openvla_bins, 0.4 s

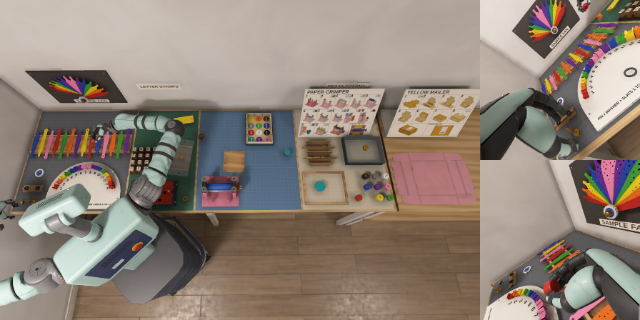R -747 -105 1359, -57 81 11, -70 -56 44, 11, tips 12 25 104, 20 50 105, 5 48 105. L -1041 236 1217, -1 37 93, 9 93 -37, 38, tips 13 -14 104, 20 -64 105, 5 -64 105. Base. Camera 1420, 0 -37 -93

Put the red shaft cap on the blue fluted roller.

135 160 96 81 109 154 0 128 128 128 128 128 128 128 128 128 128 128 128 128 128 128 119 128 128 128 128 128 128 128 128 128 128 128 128
